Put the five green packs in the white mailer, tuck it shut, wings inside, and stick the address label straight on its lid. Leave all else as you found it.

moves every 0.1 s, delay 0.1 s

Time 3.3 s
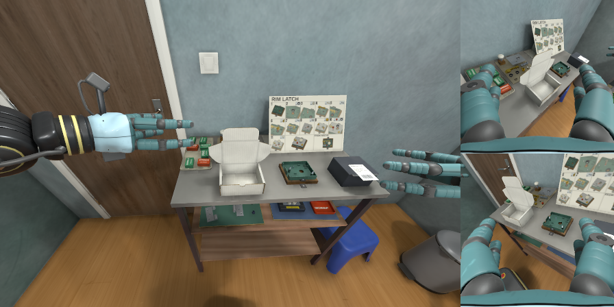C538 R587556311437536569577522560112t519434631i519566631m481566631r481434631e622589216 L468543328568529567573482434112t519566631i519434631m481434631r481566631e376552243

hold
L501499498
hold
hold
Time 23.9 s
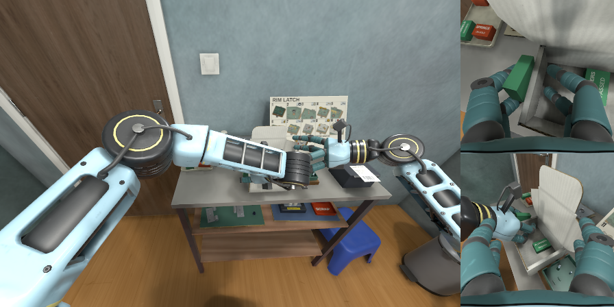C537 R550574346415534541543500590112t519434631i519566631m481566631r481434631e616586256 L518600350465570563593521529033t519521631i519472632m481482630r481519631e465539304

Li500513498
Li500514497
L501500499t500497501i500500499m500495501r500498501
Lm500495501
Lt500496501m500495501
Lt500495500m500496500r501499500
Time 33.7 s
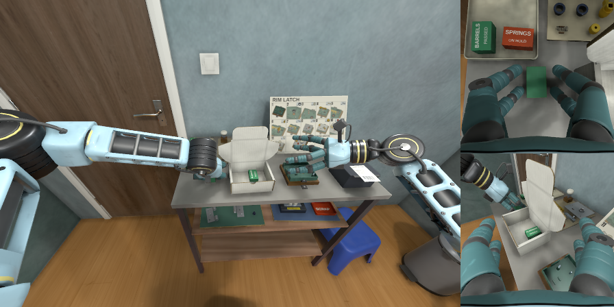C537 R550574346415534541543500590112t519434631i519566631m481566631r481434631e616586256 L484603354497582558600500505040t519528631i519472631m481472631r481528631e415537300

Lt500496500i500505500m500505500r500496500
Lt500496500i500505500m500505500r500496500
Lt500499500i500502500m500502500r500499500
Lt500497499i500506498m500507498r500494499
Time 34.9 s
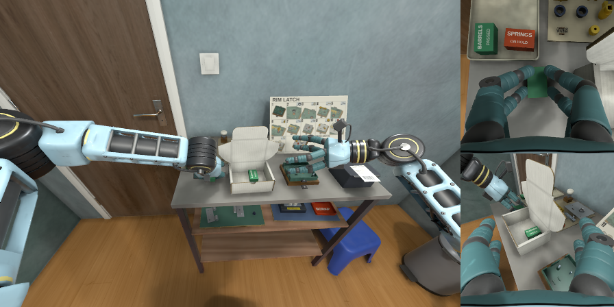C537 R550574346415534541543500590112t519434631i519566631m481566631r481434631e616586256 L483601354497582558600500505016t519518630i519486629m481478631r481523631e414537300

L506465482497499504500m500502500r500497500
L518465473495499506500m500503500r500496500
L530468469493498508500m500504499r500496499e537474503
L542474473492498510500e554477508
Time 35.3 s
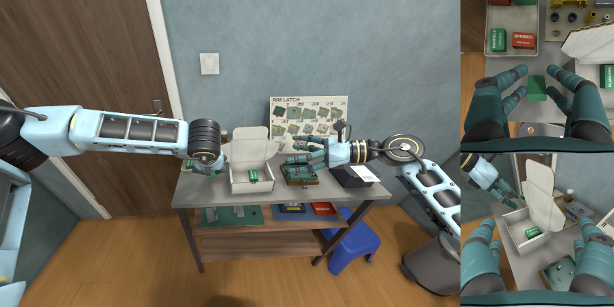C537 R550574346415534541543500590112t519434631i519566631m481566631r481434631e617586256 L486589347493584554600505506025t519520631i519480631m481477632r481522632e415531298

L550481482491497511500m500505499e566484510
L556490494492498510500r500496499
L556498504492498508500m500505499
L547501508494499506500m500506498
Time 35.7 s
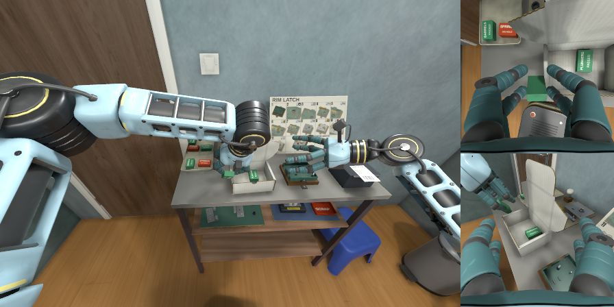C537 R550574346415534541543500590112t519434631i519566631m481566631r481434631e616586256 L503583342480587545598518508025t519521631i519480631m481477632r481522632e436525302

L535502508496499505500r500495498
L520501505m500506498
Lm500506498
Lr500494498
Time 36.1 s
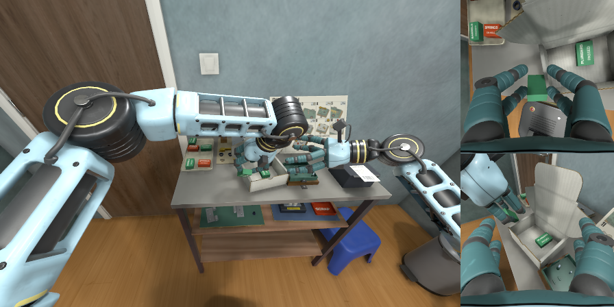C537 R550574346415534541543500590112t519434631i519566631m481566631r481434631e616586256 L515584345474588540596525508025t519521631i519480631m481478631r481522631e455528302

Lm500507498
Lr500494498
R501499499 L499498500
R509499500 L498489499m500508498r500493498
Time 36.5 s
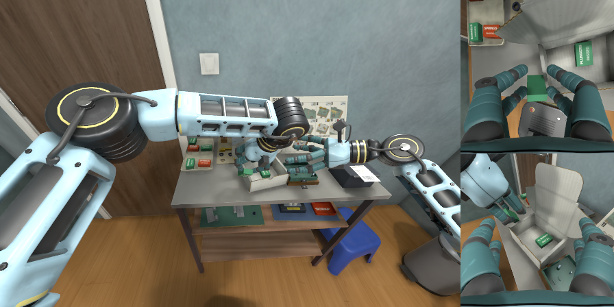C537 R550574346415534541543500590112t519434631i519566631m481566631r481434631e616586256 L515584345474588540597525508025t519521631i519480631m481478631r481522631e456528302

R519499500 L498480500500500498500
R525499500 L507478506503499494500
R525499500 L518485513506497490500m500508498
R516500500 L526494518508497487500
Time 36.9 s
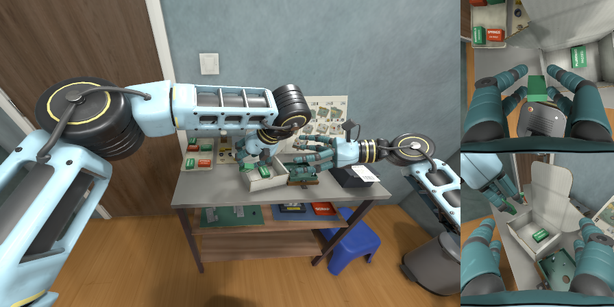C537 R557574346415534541543500590112t519434631i519566631m481566631r481434631e617586255 L517578346477588542597521509025t519521631i519480631m481478631r481522631e455527302

L527503518508497486500m500509498r500492498
R501499500 L519514513506498490500
L509523506
R499499499 L502529502
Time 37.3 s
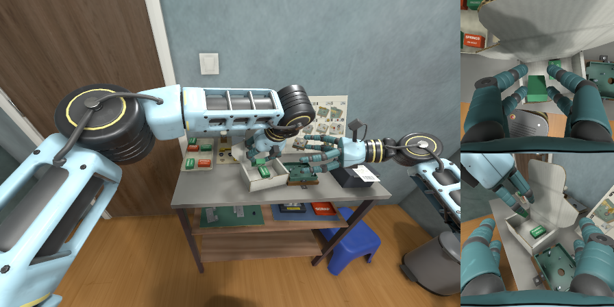C537 R560574346415534541543500590112t519434631i519566631m481566631r481434631e617585254 L525580352488587548599506514025t519521631i519480631m481478631r481522631e459529302

L500530500501500499500m500509498
L499529499r500491497
L499525499
L495517498m500510497
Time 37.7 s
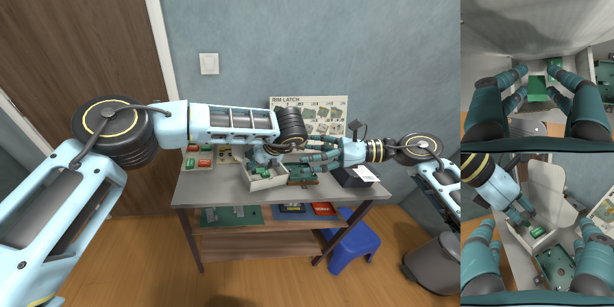C537 R560574346415534541543500590112t519434631i519566631m481566631r481434631e618585254 L526591352488586549599505514025t519521631i519480631m481478631r481522631e459533304

L490508497500501500500r500491497
L484501496500502499500r500490497
L480499495500504500500
L477499494500505500500
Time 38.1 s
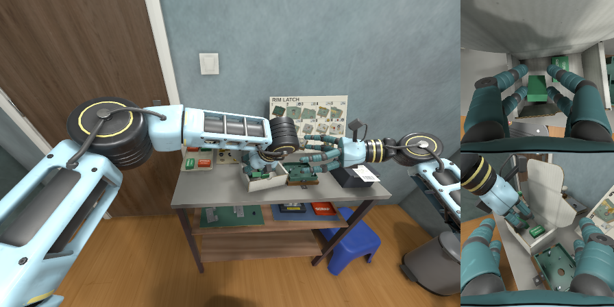C537 R560574346415534541543500590112t519434631i519566631m481566631r481434631e617585254 L522594352490586549599505513025t519521631i519480631m481479631r481522631e456534305

L476499494500506500500
L476500494500506500500m500511497
L476500495499506500500r500489497
L476500495499505500500e475494497
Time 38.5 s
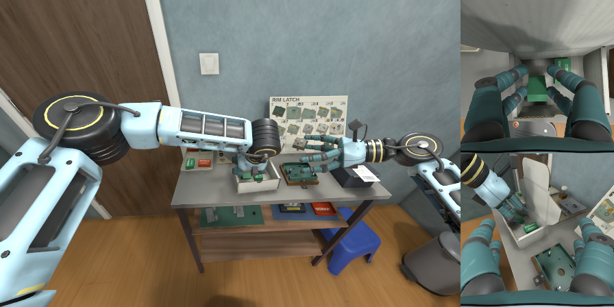C537 R560574346415534541543500590112t519434631i519566631m481566631r481434631e618585254 L514594350493586550600504505025t519521631i519480631m481479631r481522631e446532305

L478499495499504500500e477495497
L485499496500503500500
hold
Lr500488497
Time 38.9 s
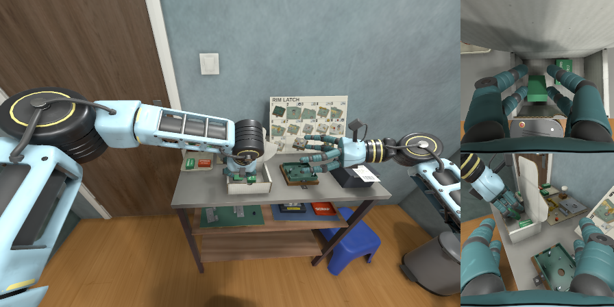C537 R560574346415534541543500590112t519434631i519566631m481566631r481434631e618585254 L508594349496586550600504500025t519521631i519480631m481479631r481522631e437530304

hold
L499500499m500512496
L499500500r500488497
L502500503502499501500
L505499507504498501500r500487497
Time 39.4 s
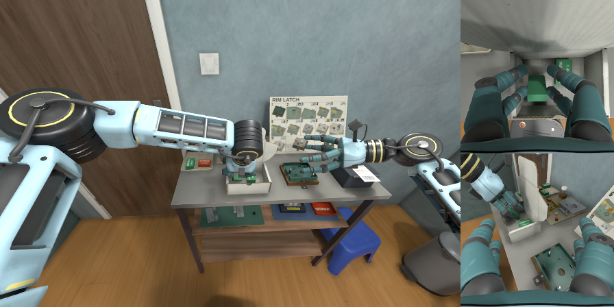C537 R560574346415534541543500590112t519434631i519566631m481566631r481434631e618585254 L508594349496586550600504500025t519521631i519480631m481479631r481522631e437531304

L506500509505497501500
L505502509505497501500r500487496
L503504504502498502500
L503505499498499504500
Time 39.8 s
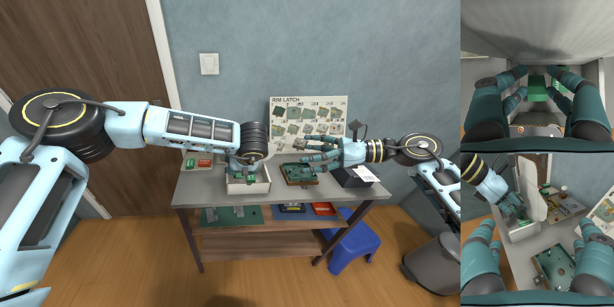C537 R560574346415534541543500590112t519434631i519566631m481566631r481434631e618585254 L510594352493584554600506503025t519521631i519480631m481479631r481522632e441531305

L502506493493499506500r500487496
L503508489489499508500m500513496r500487496
L503511489488499509500
L503512491489499509500
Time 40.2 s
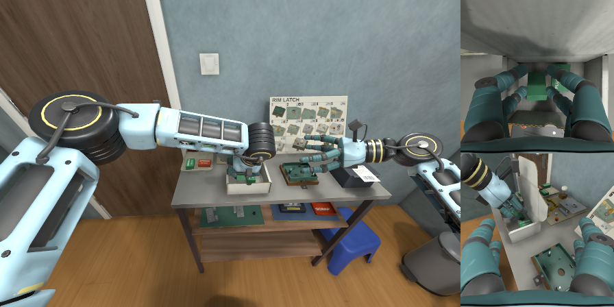C537 R560574346415534541543500590112t519434631i519566631m481566631r481434631e618585254 L511597350487587548599513504025t519521631i519480631m481478631r481521631e446532305

L502511494492499506500
L502509496495499502500m500514496
L504505498498499495500r500487495
L507503499499500490500
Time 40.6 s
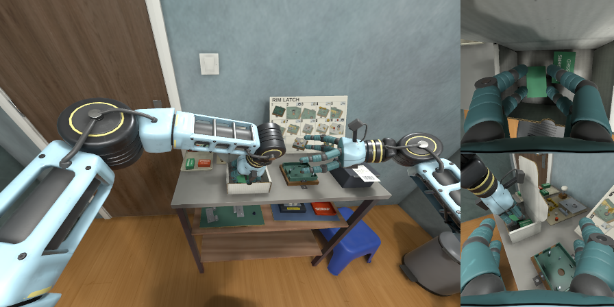C537 R560574346415534541543500590112t519434631i519566631m481566631r481434631e618585254 L512601348479590538598521504025t519521631i519480631m481478631r481521631e451535306

L509501499500500488500m500514495
L509501500500500489500m500515495
L506500500500500494500
L500500500500500500500r500487496
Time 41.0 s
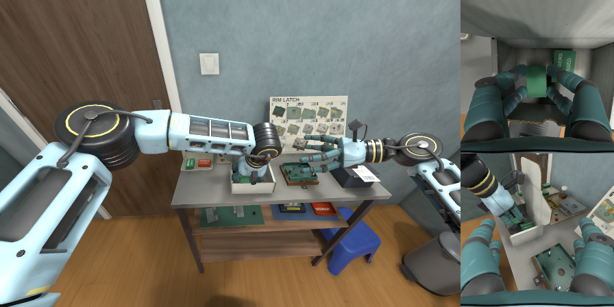C537 R560574346415534541543500590112t519434631i519566631m481566631r481434631e618585254 L515602347490592538599509504025t519521631i519480631m481478631r481521631e448536307

L492499499501500508500
L486498500502500514500
L486498502504501516500m500516495
L490498504507502514500
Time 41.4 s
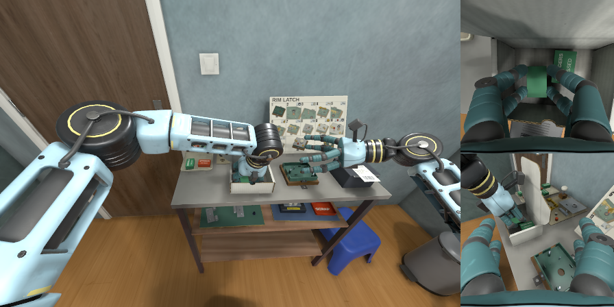C537 R560574346415534541543500590112t519434631i519566631m481566631r481434631e618585254 L514601348484591539599516504025t519521631i519479631m481478631r481521631e450536306

L494499507509502509500
L497498509509502504500r500486496
L498499509508502501500
L499500508507503500500
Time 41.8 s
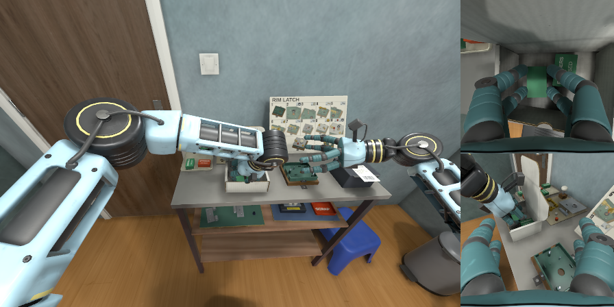C537 R560574346415534541543500590112t519434631i519566631m481566631r481434631e617585254 L511601350474584547596528504025t519521631i519479631m481478631r481521631e454534305

L499500504505502500500m500516494
hold
Lm500517494
hold
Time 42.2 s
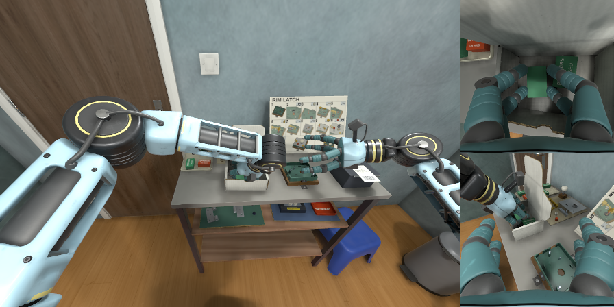C537 R560574346415534541543500590112t519434631i519566631m481566631r481434631e618585254 L511601352475581553596528504025t519521631i519479631m481479631r481521631e454534305

hold
L499498500
L499496500r500485495
L499496504500502500500
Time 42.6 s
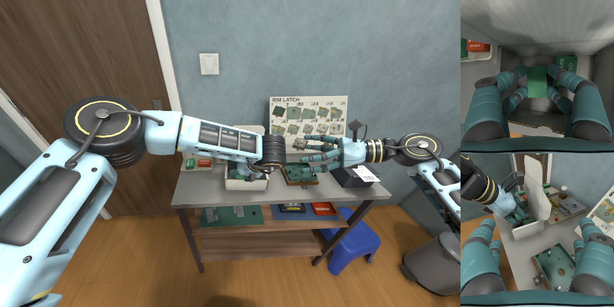C537 R560574346415534541543500590112t519434631i519566631m481566631r481434631e618585254 L511601353475581553596528504025t519521631i519479631m481479631r481522631e454534305

L498497507499503500500r500484495
L498498510500504500500
L498499510501504500500
L499501507
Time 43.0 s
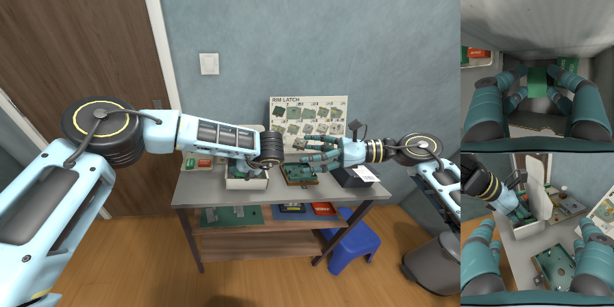C537 R560574346415534541543500590112t519434631i519566631m481566631r481434631e618585254 L511600355476581554596528500025t519521631i519479631m481479631r481521631e453534305

L499503503
hold
hold
Lr500483495
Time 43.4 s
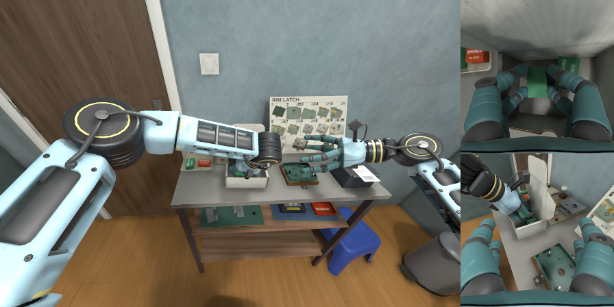C537 R560574346415534541543500590112t519434631i519566631m481566631r481434631e618585254 L511601357477581555596528499025t519521631i519479631m481479631r481521631e453534305

hold
Lm500517495r500483494
Lt500506500i500494500m500511496r500489495
Lt500508500i500492500m500508496r500492496
Lm500507496r500493496
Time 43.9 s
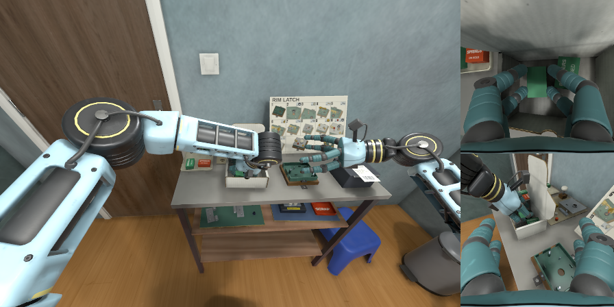C537 R560574346415534541543500590112t519434631i519566631m481566631r481434631e618585254 L511601357477581555596528499030t519523631i519477631m481479631r481521631e453534305

Lt500503500m500506497r500494497
Lm500505498r500495498
Lm500504499r500496498
Lm500503499r500497499
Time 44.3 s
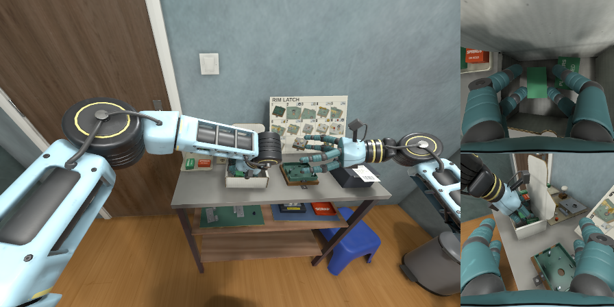C537 R560574346415534541543500590112t519434631i519566631m481566631r481434631e618585254 L511601357477581555596528499040t519528631i519472631m481478630r481522630e453534305

Lm500502499r500498499
L499498499500500499500m500501500r500499500
L500497498497499497500m500499500r500501500
L501496496494499495500m500499500
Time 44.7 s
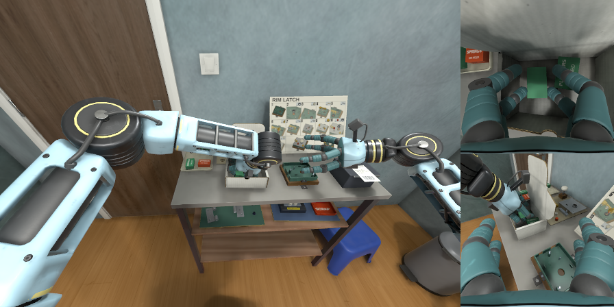C537 R560574346415534541543500590112t519434631i519566631m481566631r481434631e618585254 L511600357478581555596527499040t519528631i519472631m481477630r481523630e452534305

L502496495491498493500m500498500r500502500
L502496495490498492500m500497501r500502501
L504497495490498491500m500496501r500504501
L505498494491499489500
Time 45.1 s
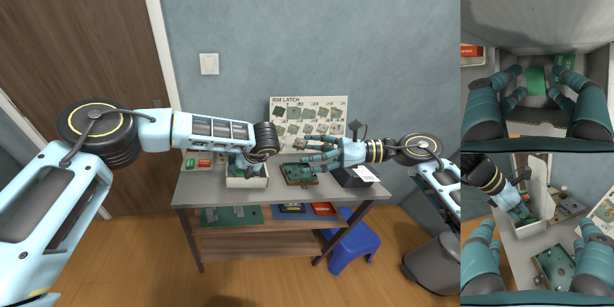C537 R560574346415534541543500590112t519434631i519566631m481566631r481434631e618585254 L512599355484588545598519498041t519528631i519472631m481475630r481525630e450535306

L507499493491499488500
L507500494491499488500
L505505495492499490500m500499500
L503510497494500492500
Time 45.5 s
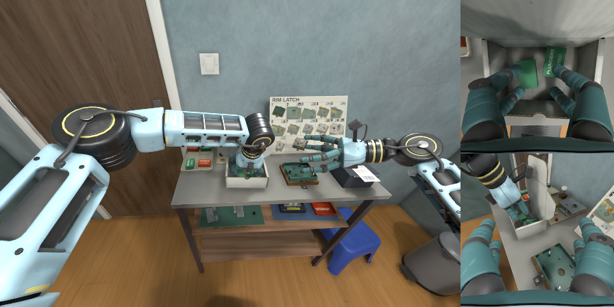C537 R560574346415534541543500590112t519434631i519566631m481566631r481434631e618585254 L515599353496594535600505498041t519528631i519472631m481473631r481527631e446537307

L501509500499500495500
L500507502504500497500
L500507506508500499500
L499507508510500499500m500500502
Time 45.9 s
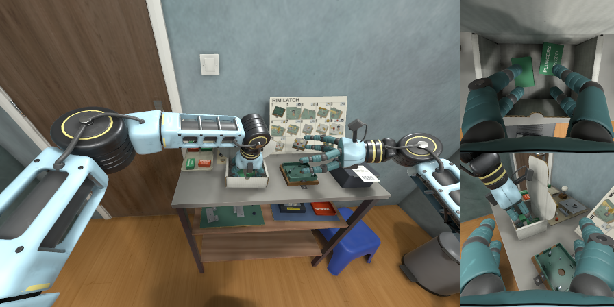C537 R560574347415534541543500590112t519434631i519566631m481566631r481434631e618585255 L516601353500594535600500499041t519528631i519472631m481472630r481527631e445539308

L499506508509500498500
L499504507507501497500
L499494504505501498500m500498503e497492497
L499481500505500499500m500497503e497487495
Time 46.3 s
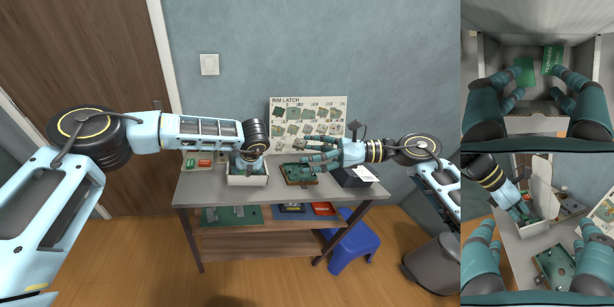C537 R560574347415534541543500590112t519434631i519566631m481566631r481434631e618585255 L516600355501590543600500498041t519528631i519472631m481474630r481527631e444538308

L497464492507500500500e492478491
L491451486509500500500m500499500
L474458487509499500500m500501499
L456472494508498500500
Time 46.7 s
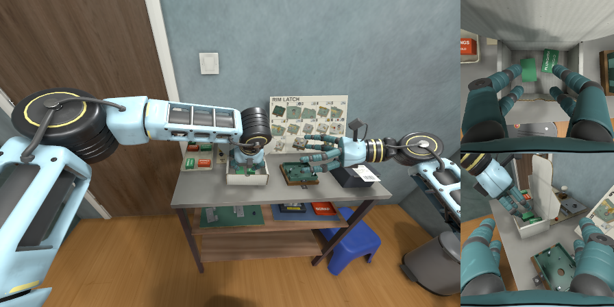C537 R560573346415534541543500590112t519434631i519566631m481566631r481434631e618585254 L514588353501586550600500498041t519528631i519472631m481471632r481527631e441531305

L443486500506498500500
L437493503504498500500
L436497504503498501500
L436499507503497501500
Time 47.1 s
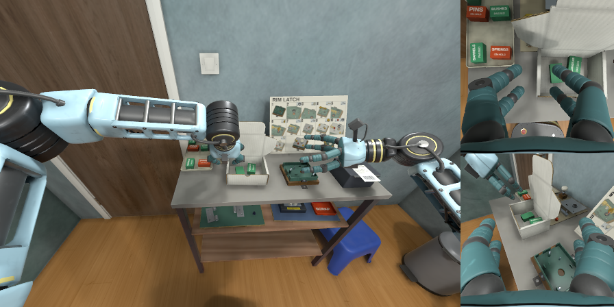C537 R560573346415534541543500590112t519434631i519566631m481566631r481434631e618585254 L495582353501582557600499500041t519528631i519472631m481472631r481527631e424527300

L439501515503497501500e456510482
L444504525503497501500e466511485
L457506539504497501500e482511494
L471508549504497501500e498511504
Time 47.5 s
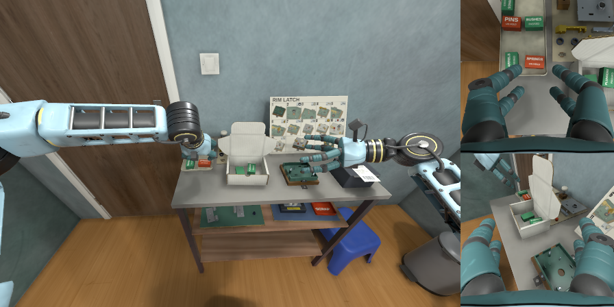C537 R560573346415534541543500590112t519434631i519566631m481566631r481434631e618585254 L475583359499580560600499503041t519528631i519472631m481472631r481527631e408531294

L485510557504497501500e514510514
L496512560e525510520
L502512561504498500500
L504512560504498500500
